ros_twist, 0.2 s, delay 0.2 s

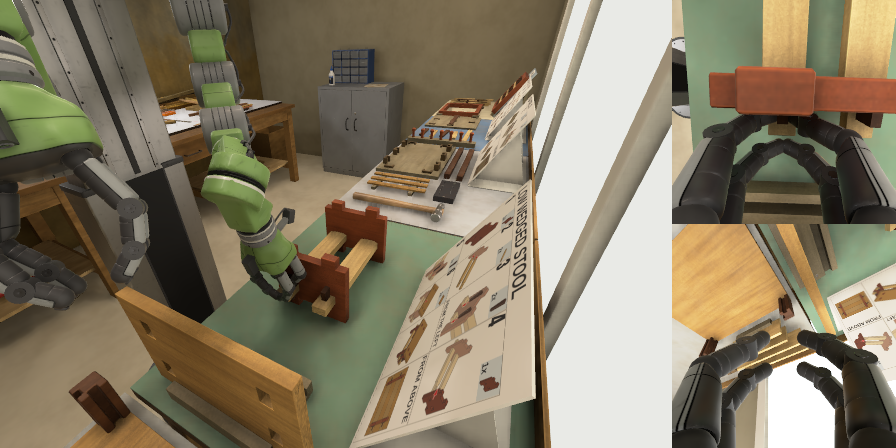R 497 -339 324, 37 -12 -92, 47 88 7, 26, tips 19 -21 147, 18 21 147, -18 21 146, -18 -20 147. L 462 -83 77, -2 23 -97, 100 2 -1, 3, tips 18 8 146, 18 -11 146, -18 -5 145, -18 4 145. Base. Camera 774 -409 485, -43 74 -52, 88 48 -4

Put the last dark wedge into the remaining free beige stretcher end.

right_twist: {linear: {x: 0.000, y: 0.000, z: 0.000}, angular: {x: 0.00, y: 0.00, z: 0.00}}
right_gripper: {position: 0.026}
right_thumb: {thumb_x: 0.000, thumb_y: 0.000, thumb_z: 0.000}
right_index: {index_x: 0.000, index_y: 0.000, index_z: 0.000}
right_middle: {middle_x: 0.000, middle_y: 0.000, middle_z: 0.000}
right_ring: {ring_x: 0.000, ring_y: 0.000, ring_z: 0.000}
left_twist: {linear: {x: -0.001, y: -0.001, z: -0.006}, angular: {x: 0.00, y: 0.00, z: 0.00}}
left_gripper: {position: 0.000}
left_thumb: {thumb_x: 0.000, thumb_y: 0.125, thumb_z: 0.070}
left_index: {index_x: 0.000, index_y: -0.181, index_z: 0.115}
left_middle: {middle_x: 0.000, middle_y: -0.160, middle_z: 0.105}
left_ring: {ring_x: 0.000, ring_y: 0.165, ring_z: 0.110}
cmd_vel: {linear: {x: 0.000, y: 0.000}, angular: {z: 0.00}}
